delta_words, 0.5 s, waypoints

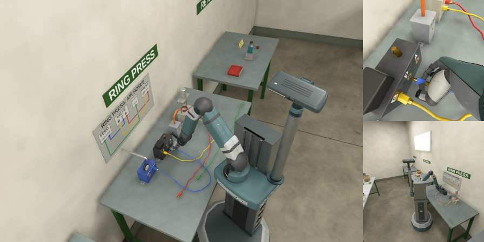R -163 1428 1189, -66 72 -19, 35 52 78, 4, tips 17 32 108, 19 56 109, 7 46 62. Base. Camera 1473, -5 70 72, 100 7 0

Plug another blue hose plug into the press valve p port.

R left 9 away 6 close 4t501509493i502484490m500500500 B500500500
